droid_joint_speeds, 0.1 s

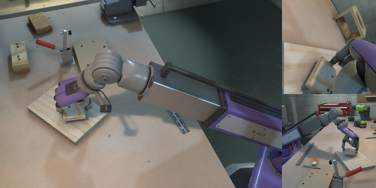R joints -27 117 179 -9 -77 -16, 694 291 45, 18 -25 -95, 81 58 0, 34, tips 13 8 122, 15 81 123, 7 33 70, -8 28 64, -17 31 57. Torso joints 301. Camera 248 736 761, 30 -61 -74, -89 -45 0

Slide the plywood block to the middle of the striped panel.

[0.07, -0.03, 0.042, 0.05, 0.04, -0.06, 0.80, -0.002, -0.013, 0.001, 0.003, 0.020, 0.009, 0.000, 0.000, 0.000, 0.000, 0.000, 0.000, 0.000, 0.000, 0.000, 0.000]
